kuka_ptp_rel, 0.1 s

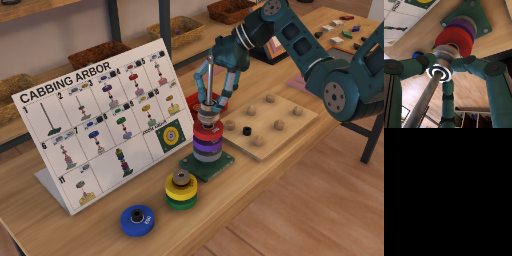R joints 30 19 87 48 -80 142, 514 -93 193, 7 37 -93, -94 -29 -19, 32, tips 0 -28 152, 12 7 148, -26 15 152. Torso joints 814. Base. Camera 78 521 694, 50 -61 -61, -77 -64 0

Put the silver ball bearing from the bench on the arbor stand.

GRIP(16.9)
